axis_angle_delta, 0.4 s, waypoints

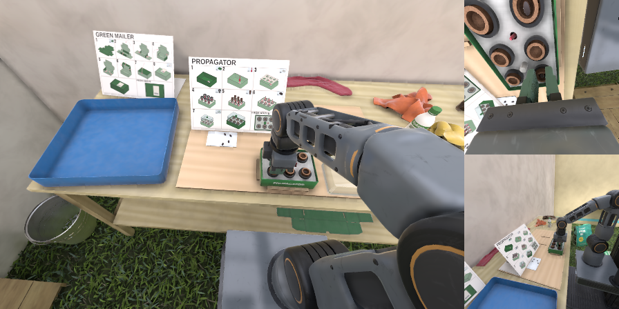R 324 60 76, 0 0 -100, -100 1 0, 16. Base. Camera 13 171 553, 59 3 -81, 6 -100 0

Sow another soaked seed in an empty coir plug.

position: 1.3 1.9 2.0; rotation: 0.00 -0.01 1.00 7.4
